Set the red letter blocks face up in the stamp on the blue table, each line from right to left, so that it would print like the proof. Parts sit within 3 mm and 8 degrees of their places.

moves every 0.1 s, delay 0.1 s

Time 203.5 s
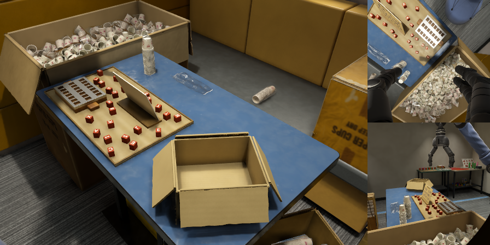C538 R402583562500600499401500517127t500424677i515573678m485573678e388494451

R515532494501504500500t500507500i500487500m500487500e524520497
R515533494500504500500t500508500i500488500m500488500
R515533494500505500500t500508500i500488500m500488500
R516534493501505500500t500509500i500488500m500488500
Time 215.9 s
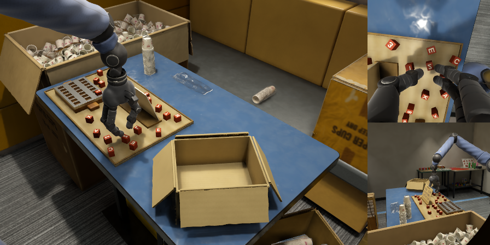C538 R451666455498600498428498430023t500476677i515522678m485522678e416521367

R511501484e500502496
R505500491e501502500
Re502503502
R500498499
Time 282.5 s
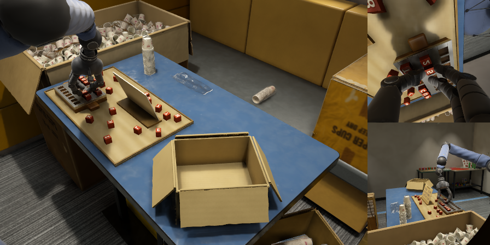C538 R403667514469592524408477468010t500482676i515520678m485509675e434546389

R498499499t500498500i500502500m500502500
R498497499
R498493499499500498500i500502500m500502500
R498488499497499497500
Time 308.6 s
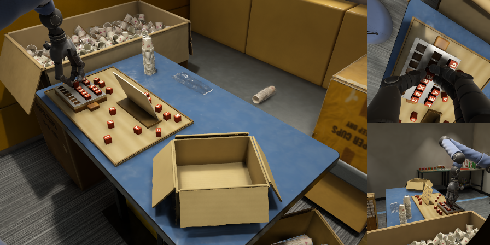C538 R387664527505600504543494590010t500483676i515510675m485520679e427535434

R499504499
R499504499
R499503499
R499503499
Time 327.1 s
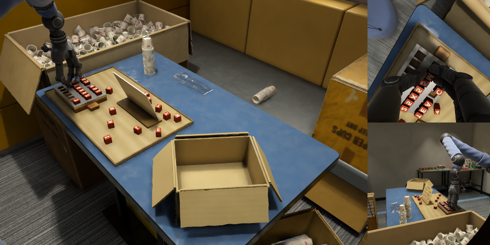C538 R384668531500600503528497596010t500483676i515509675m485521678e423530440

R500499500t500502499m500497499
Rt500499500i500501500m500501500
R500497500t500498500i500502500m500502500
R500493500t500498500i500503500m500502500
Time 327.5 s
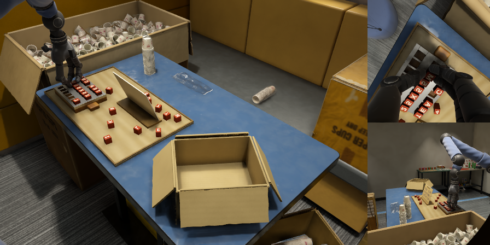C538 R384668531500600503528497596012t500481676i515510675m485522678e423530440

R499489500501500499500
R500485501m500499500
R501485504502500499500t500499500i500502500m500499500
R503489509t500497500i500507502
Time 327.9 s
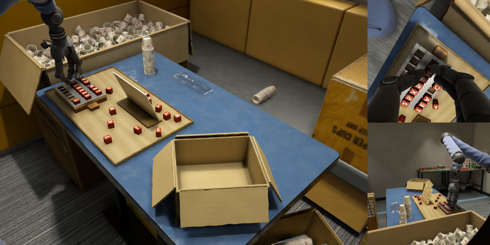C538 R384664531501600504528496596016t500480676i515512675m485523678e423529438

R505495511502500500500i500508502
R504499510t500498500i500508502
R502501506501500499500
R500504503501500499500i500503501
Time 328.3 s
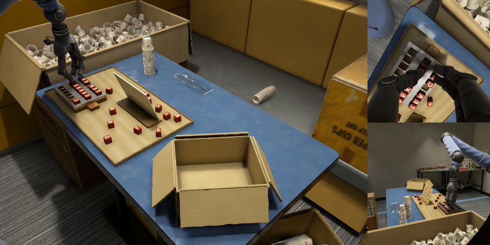C538 R386662536501600507528493596022t500477676i515520677m485523678e422528438

R499506500
R499506497
R499506497t500499501
R499504498
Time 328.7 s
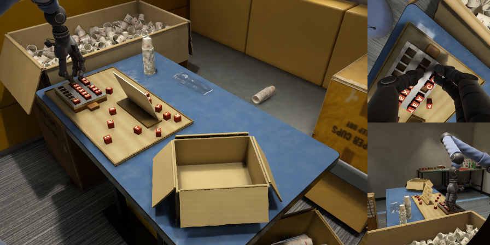C538 R386664536502600507528493596023t500477676i515522678m485523678e422529440

Rt500497502
Rt500495502
hold
R499502499
R499498498t500494502
R500493498t500494503
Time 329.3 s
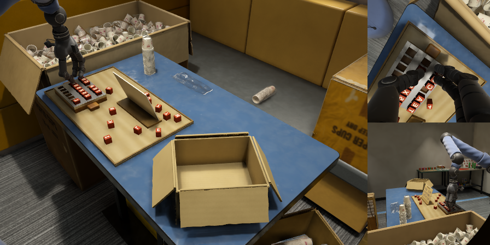C538 R386665536502600507528493596021t500479675i515522678m485523678e422529440

R503492495t500495502
R507493490t500501500
R514495483501498500500t500503499
R522496475501496499500
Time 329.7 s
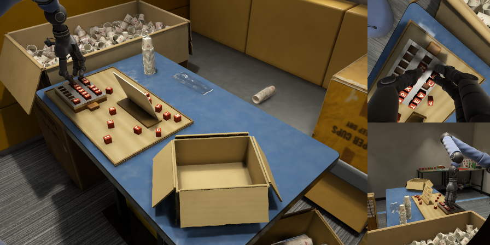C538 R388662534502600507528492596027t500473678i515522678m485523678e423529436

R529497469500493499500t500502499
R532497467500491498500
R530498469500489498500
R526499472500488498500
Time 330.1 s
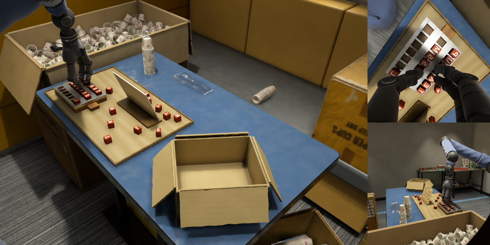C538 R400662522502600509519491598024t500476677i515522678m485523678e430536417

R525499474500488497500
R524498474499488497500e506514468
R524498474499489497500e498497472
R524498475500489497500e489478475
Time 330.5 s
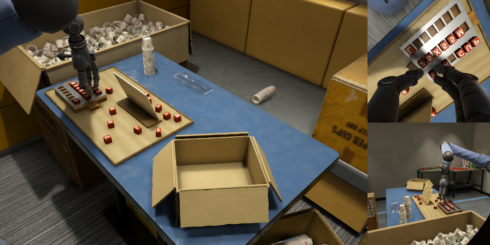C538 R411662510503599510500490599023t500477677i515522678m485523678e435545400

R528498472500487497500e480461475
R535498466500484497500e479464471
R539497463500483497500e484478466
R541498462500482497500e487488466
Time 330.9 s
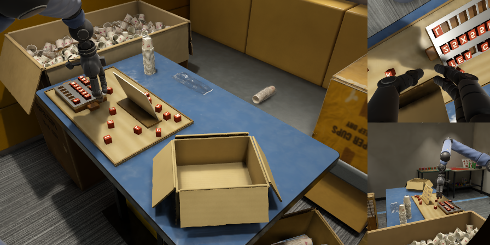C538 R424662498504599511479490597023t500477677i515522678m485523678e427531388

R540500464500483497500e488490470
R540502465500484496500e489491475
R540504465500487497500e491493480
R540507466500491498500
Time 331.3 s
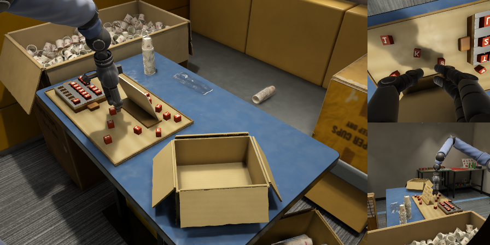C538 R442663482505599513455491589023t500477677i515522678m485523678e421526374

R536508469500495498500
R531508474
R523506481
R514503488
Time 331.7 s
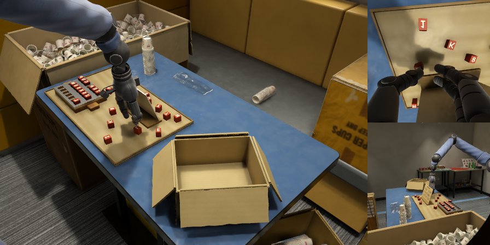C538 R458667468505599513447491584023t500477677i515522678m485523678e418525367

R506501494
R501499498
hold
hold
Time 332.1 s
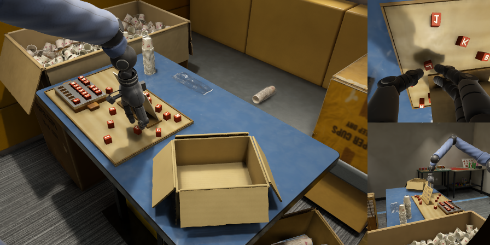C538 R462668465506599513447492584023t500477677i515522678m485523678e418525366

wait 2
R499498500500499500500
hold
R499498500
hold
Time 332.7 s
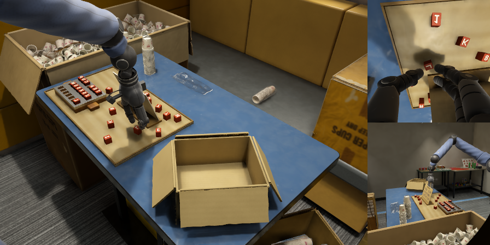C538 R462668465506599513446492584023t500477677i515522678m485523678e418525367

hold
R499504499
R499509499
R499511499500499500500
R499510499t500504500i500496500m500495500
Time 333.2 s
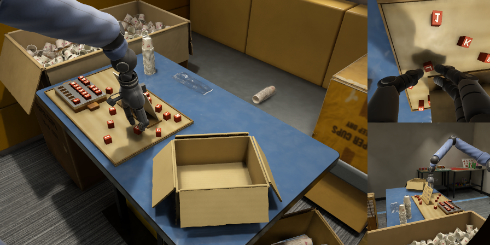C538 R462671465505599513446492584023t500477677i515522678m485523678e419526367

R498506499t500505500i500495500
R499502499500500499500t500505500i500495500m500494500
Rt500499500i500501500m500494500
Rt500502499i500498499m500498499
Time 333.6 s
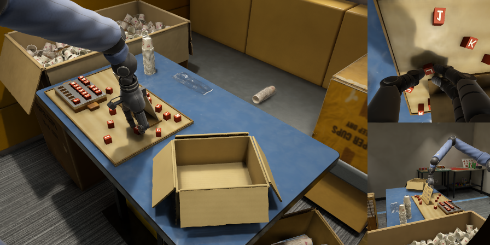C538 R462674465506599513445492583016t500480677i515520678m485517678e420528368

Rt500506498i500494498m500497498
R498499500t500510496i500492497m500496497
R495497503i500492497
R491496507t500508497i500491497m500497499
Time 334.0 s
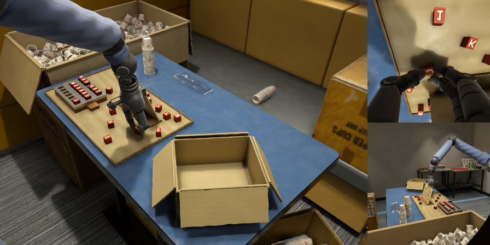C538 R462674465506599513445492583012t500482676i515520678m485513676e420528368

R483494513i500490497
R475492520500499500500
R468489527500495500500e505502516
R463487531499491500500
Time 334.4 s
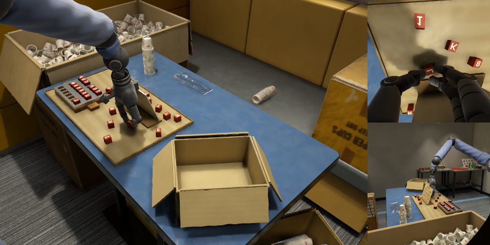C538 R455672471506599513445492583010t500483675i515520678m485511675e421528370

R460485533498486501500
R460483534498483501500
R460483534499480501500
R460485533499479502500e504499528
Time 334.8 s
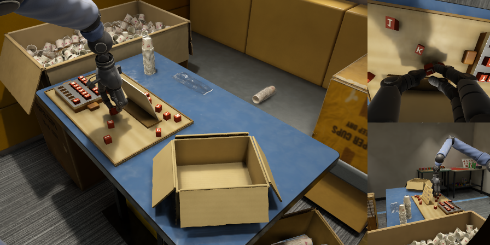C538 R437665488503599511427494568010t500483675i515520678m485510675e423528380

R459487533499479502500e503498532
R459489534499478502500e503498535
R460491534500478502500e502498536
R460494534500479502500e500497538
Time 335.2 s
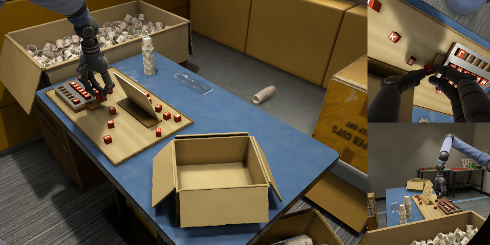C538 R420661503497600509409494541010t500483675i515520678m485510675e424525394

R460496533500479502500e498496540
R460497534501479502500e495495541
R460498534501479502500e493494541
R460498533501478503500e491494542
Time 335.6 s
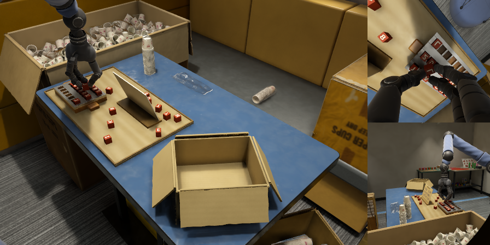C538 R403660518493599507401492510010t500483675i515520678m485510675e422522413

R462498533502479503500e489494540
R464498531502481502500
R470499526502484502500
R476500520502488502500t500506498i500489496
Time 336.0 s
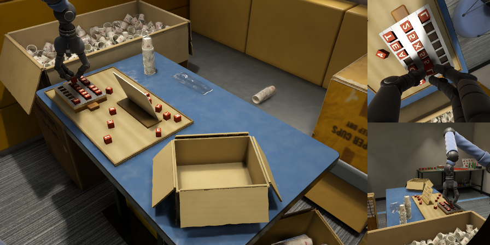C538 R386660533488599505403489480010t500483675i515520678m485510675e416517432

R486503512502493502500
R493504506501497501500
R497502502
R498499501501500500500
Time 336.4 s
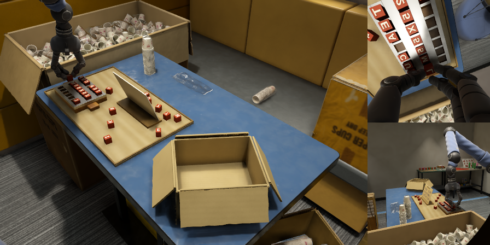C538 R381662538486599505405488471010t500483676i515520678m485510675e414517440

hold
R500498499
hold
hold
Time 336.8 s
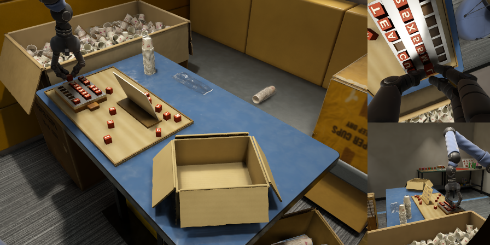C538 R381662538486599505405488471010t500483676i515520678m485510675e414517440

hold
R500498499
hold
R499499499
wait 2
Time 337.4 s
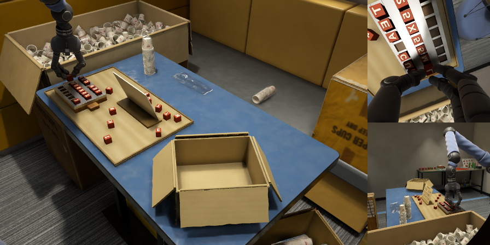C538 R381662538486599505405488471010t500483676i515520678m485510675e414517440

R499499499500499500500
R499500500
R500502501499499500500
R500503501
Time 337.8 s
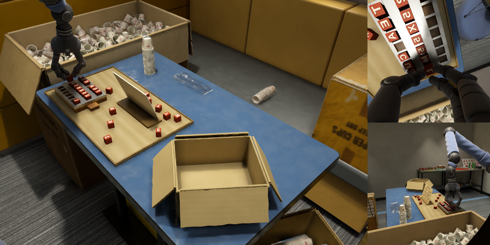C538 R381662538486599505405488470010t500483676i515520678m485510675e414517440

R499504500
R498504498
R498504498
R499503499
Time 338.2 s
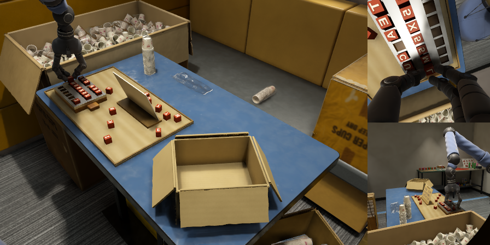C538 R382665538485599504406487469010t500483676i515520678m485510675e414518442

R499503500
R499504500
R499503499
hold
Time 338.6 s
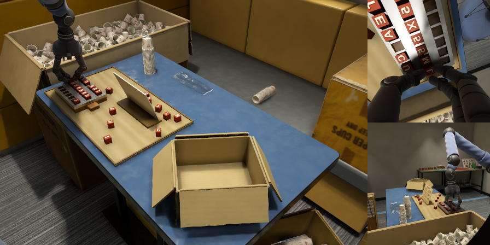C538 R381667538486599504406487469010t500483676i515520678m485510675e415519443

hold
hold
Rt500503499i500494498
R498499499t500501500i500499500
R498498498t500498500i500502500m500502500
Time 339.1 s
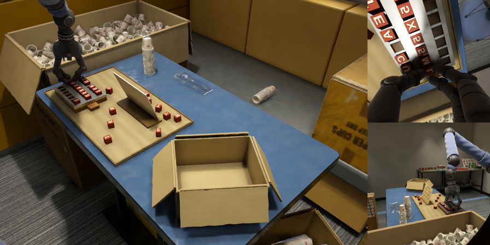C538 R381667538486599504406487469010t500482676i515520678m485510675e415519444

R498497498
R499493499500500499500
R498488499i500499500
R496485498499500498500
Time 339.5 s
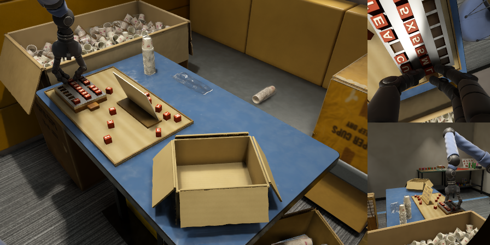C538 R381667538486599504406488469015t500480676i515522678m485512675e414519443

R495486497498500497500t500499500i500499500m500502500
R491490495497500497500t500497500i500501500m500507501
R488495492497500497500i500501500m500508502e498500507
R489500493497500497500t500498501e503507508
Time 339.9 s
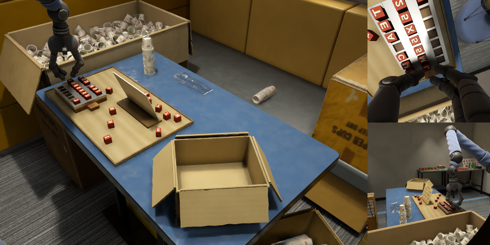C538 R379662536489599501405490470016t500479676i515521678m485515676e411514444

R493503494497500498500m500504502e504509509
R496505497e503508508
R499506499t500499500e503507507
R501506500m500501500e502506505
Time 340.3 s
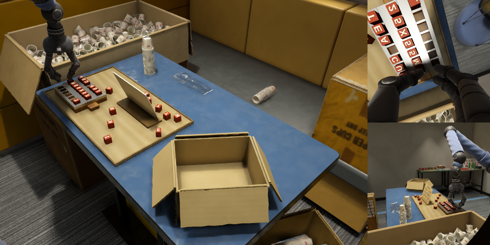C538 R376663534492600498405492470022t500477677i515522678m485521678e411516447

R501505500e502506504
R500504500e503506503
hold
R499503499t500496502
